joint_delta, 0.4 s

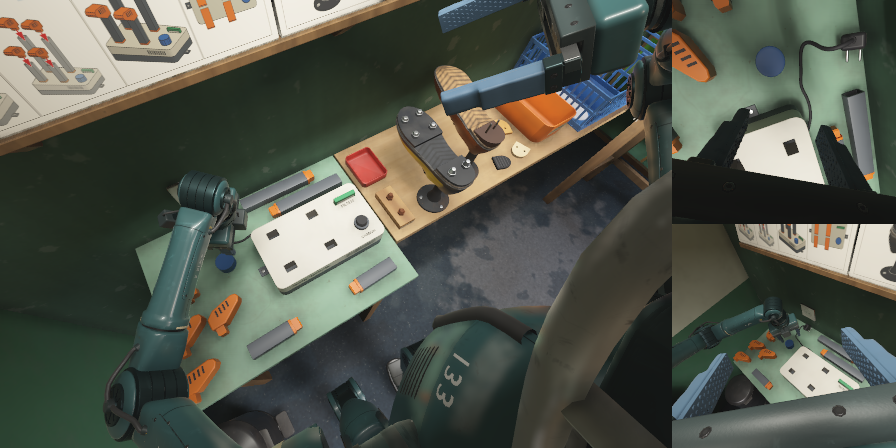R joints 92 43 -33 124 -83 84 32, 359 -76 594, 47 72 -51, 83 -56 -4, 110. L joints 47 33 -45 93 -132 102 102, 513 215 155, 12 3 -99, 88 -46 10, 68. Torso joints 485. Base. Camera 169 149 797, 37 -21 -90, -45 -89 2

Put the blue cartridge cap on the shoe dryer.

L442484577382472483785500 B500500500
